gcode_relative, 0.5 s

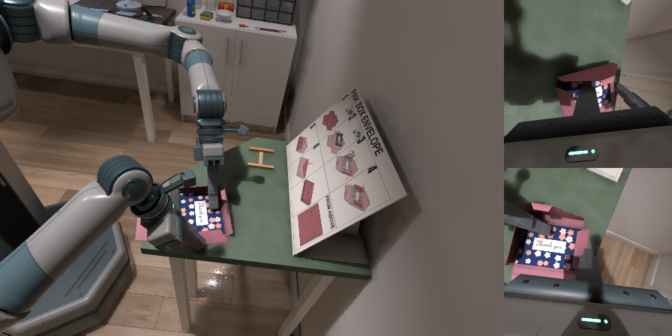R 696 -39 21, 41 21 -89, 47 -88 0, 0. L 686 80 21, 25 -47 -85, 39 -75 53, 0. Base. Camera 839 -350 611, -11 71 -70, 95 27 12

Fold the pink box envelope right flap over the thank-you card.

T1 G91 G1 X-0.3 Y0.0 Z-0.8
T2 G91 G1 X0.0 Y0.0 Z0.0 A0.0 B0.0 C0.0 S0.1
